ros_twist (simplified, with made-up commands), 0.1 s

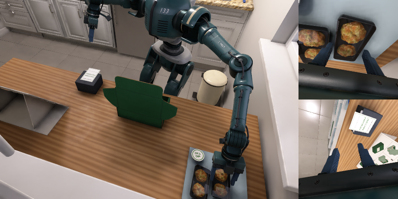R 402 -241 1055, 35 0 -94, 46 87 17, 45. L 444 720 842, 30 25 -92, -50 86 7, 71. Base. Camera 852 670 1621, -48 -45 -75, -71 70 3

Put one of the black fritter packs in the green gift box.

right_twist: {linear: {x: 0.000, y: 0.000, z: 0.000}, angular: {x: 0.00, y: 0.00, z: 0.00}}
right_gripper: {position: 0.045}
left_twist: {linear: {x: 0.001, y: 0.000, z: 0.000}, angular: {x: -0.01, y: 0.05, z: -0.03}}
left_gripper: {position: 0.067}
cmd_vel: {linear: {x: 0.000, y: 0.000}, angular: {z: 0.00}}
